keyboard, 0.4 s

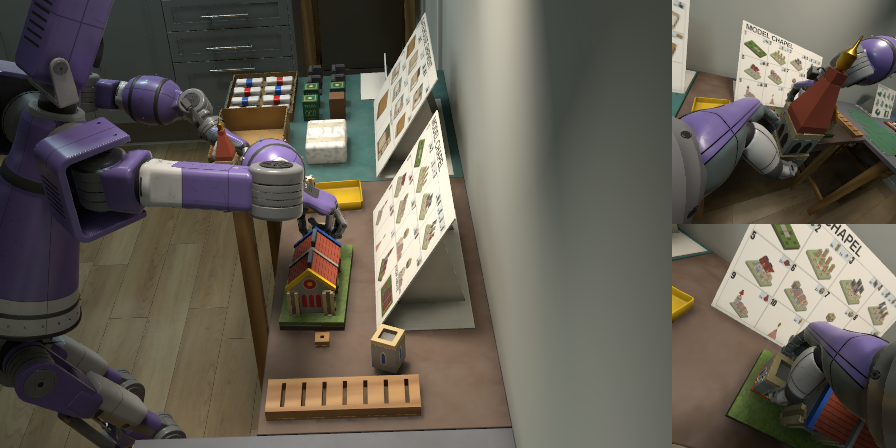R -102 1086 1544, 0 100 0, 100 0 -9, 43, tips 15 14 125, 24 72 125, 6 72 125, -9 33 67. L -303 1025 1686, -7 57 -82, -100 0 9, 38, tips 14 -18 124, 24 -71 125, 6 -72 125, -9 -34 67. Base. Camera 1166, -4 57 82, 100 7 0

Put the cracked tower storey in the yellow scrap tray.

R> r24 w1 x15 L> x14
